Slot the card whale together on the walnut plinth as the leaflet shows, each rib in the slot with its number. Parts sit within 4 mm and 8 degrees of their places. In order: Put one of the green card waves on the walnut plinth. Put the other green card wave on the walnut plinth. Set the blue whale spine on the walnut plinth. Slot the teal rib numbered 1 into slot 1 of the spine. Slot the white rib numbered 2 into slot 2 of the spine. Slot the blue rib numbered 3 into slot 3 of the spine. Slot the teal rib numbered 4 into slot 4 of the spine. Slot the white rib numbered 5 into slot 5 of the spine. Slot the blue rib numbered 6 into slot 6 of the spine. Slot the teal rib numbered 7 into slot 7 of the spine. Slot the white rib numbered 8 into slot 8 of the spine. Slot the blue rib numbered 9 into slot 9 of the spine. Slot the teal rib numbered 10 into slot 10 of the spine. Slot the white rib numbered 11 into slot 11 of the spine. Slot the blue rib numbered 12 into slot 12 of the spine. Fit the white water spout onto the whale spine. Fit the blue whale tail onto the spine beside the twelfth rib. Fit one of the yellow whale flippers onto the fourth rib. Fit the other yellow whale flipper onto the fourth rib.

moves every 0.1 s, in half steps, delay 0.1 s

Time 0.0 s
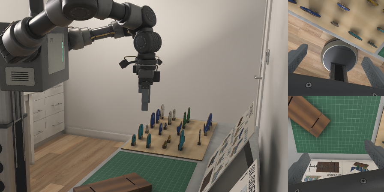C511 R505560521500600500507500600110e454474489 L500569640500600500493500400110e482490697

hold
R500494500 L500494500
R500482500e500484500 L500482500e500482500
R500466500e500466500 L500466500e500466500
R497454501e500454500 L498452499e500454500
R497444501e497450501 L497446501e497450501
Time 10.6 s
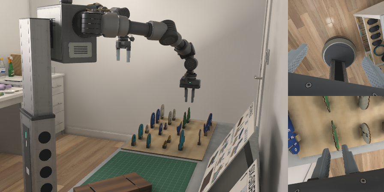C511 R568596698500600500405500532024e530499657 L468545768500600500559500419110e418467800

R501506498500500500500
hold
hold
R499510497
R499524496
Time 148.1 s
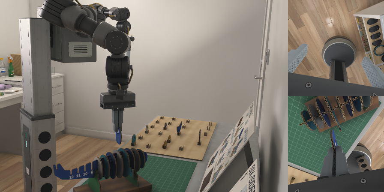C511 R478579507500600501409501458003e427478525 L468545768500600500559500419110e418467800

R439484404499482502500
R440492407499482502500e502496501
R447504417498486499500
R468522450498492499500
R489534482
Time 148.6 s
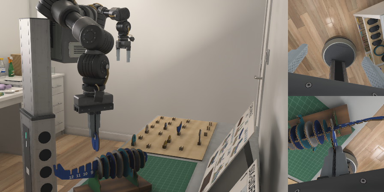C511 R462578483500600500416500446003e428478525 L468545768500600500559500419110e418467800

R501528498
R501510503
hold
hold
hold
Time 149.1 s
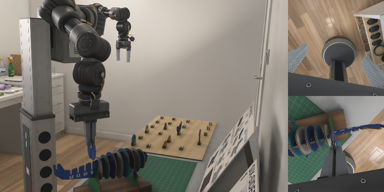C511 R462582482500600500416500445003e429481525 L468545768500600500559500419110e418467800

hold
R501506498
R501514498
R503518499
R502520501
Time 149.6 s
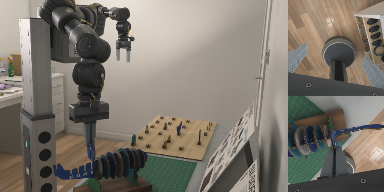C511 R462584482500600500416500445003e430482524 L468545768500600500559500419110e418467800

R500530500
R500540500
R500546500
R500544500
R500536500
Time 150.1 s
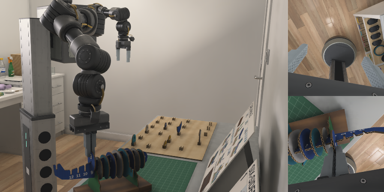C511 R462594482500600500416500445003e431490524 L468545768500600500559500419110e418467800

R499524502
R499512502
hold
R500500500
hold
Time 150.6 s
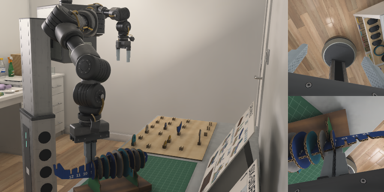C511 R462598482500600500416500445003e432493524 L468545768500600500559500419110e418467800

R500500500500500500510
hold
hold
hold
hold
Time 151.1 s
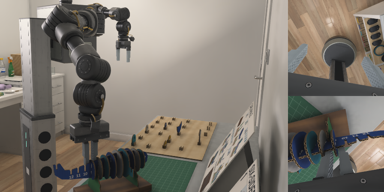C511 R462598482500600500416500445013e432493524 L468545768500600500559500419110e418467800

hold
R500482500
R499462502
R499440508500502500500
R503432522500504500500
R514450555500512500500e466464508
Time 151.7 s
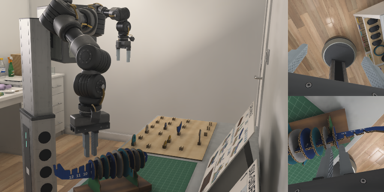C511 R463587484500600499416500446013e429484524 L468545768500600500559500419110e418467800

R524478588502520501511
R530502602503522499500e475486506
R530516607500524500500e501472503
R530520609500524500500e523464499
R529520611502524501500e537466497
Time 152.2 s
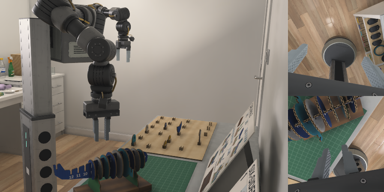C511 R470587509500600499407500464024e426477525 L468545768500600500559500419110e418467800

R528520612503524499500e533490496
R527520610503524499500
R528520608500524500500
R528520608500524500500
R530520609502524501500
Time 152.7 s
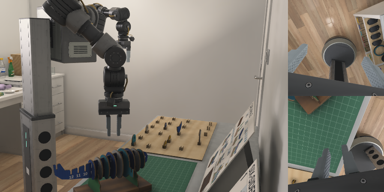C511 R477592539500600499401500485024e436480524 L468545768500600500559500419110e418467800

R530520609502524501500e571542494
R530520609500524500500e587542499
R530520609500524500500e604544503
R528520608502524501500
R530518607500524500500
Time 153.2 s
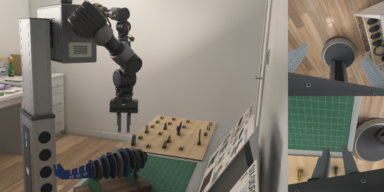C511 R485598567500600500400500507024e461490524 L468545768500600500559500419110e418467800

R530518607500524500500e672516552
R530518607500524500500e688508581
R528520606500524500500e673518597
R525520603502522501500e638532600
R517524571502516501500e586532572
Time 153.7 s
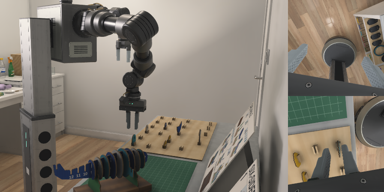C511 R493603595501600500404501528024e505496545 L468545768500600500559500419110e418467800

R504530533e539530540
R499520508
hold
hold
hold
